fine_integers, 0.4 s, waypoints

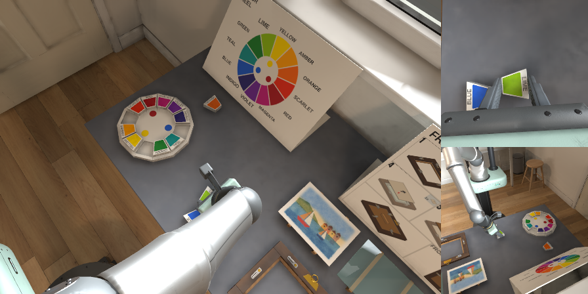R 576 -29 26, -3 44 -90, 100 7 0, 42. Camera 457 -178 771, 29 30 -91, 76 -65 3
57579,-2851,2564,-18978,-20255,-4343,4244

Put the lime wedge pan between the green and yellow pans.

57503,-2522,5638,-20275,-19172,-4656,3248
